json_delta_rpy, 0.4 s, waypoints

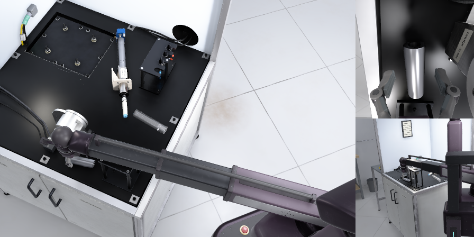R 607 723 52, 6 -4 -100, 84 -54 7, 57. Camera -81 675 1487, 43 -24 -87, -37 -93 7

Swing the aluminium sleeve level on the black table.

{"arm": {"position": {"x": -0.2, "y": 0.2, "z": -33.3}, "rotation": {"roll": 0.0, "pitch": 0.0, "yaw": -0.1}}}
